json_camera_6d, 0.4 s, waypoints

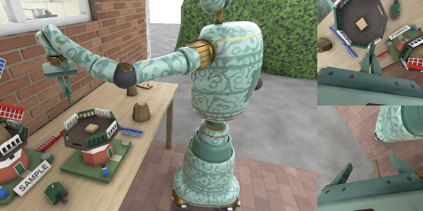R 421 -59 1409, 1 86 51, -56 43 -71, 110. L -375 -57 736, -1 85 52, -90 22 -38, 7. Base. Camera 1402, -1 -86 -51
{"right": {"position": [0.421, -0.059, 1.409], "rotation": [0.828, 0.275, -0.488, -0.560, 0.426, -0.711], "gripper": 0.110}, "left": {"position": [-0.375, -0.057, 0.736], "rotation": [0.444, 0.471, -0.762, -0.896, 0.224, -0.383], "gripper": 0.007}, "base": [0.000, 0.000, 0.000]}

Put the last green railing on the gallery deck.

{"right": {"position": [0.420, -0.059, 1.409], "rotation": [0.828, 0.275, -0.489, -0.560, 0.426, -0.711], "gripper": 0.110}, "left": {"position": [-0.376, -0.057, 0.737], "rotation": [0.444, 0.469, -0.763, -0.896, 0.225, -0.383], "gripper": 0.000}, "base": [-0.002, -0.001, 0.011]}
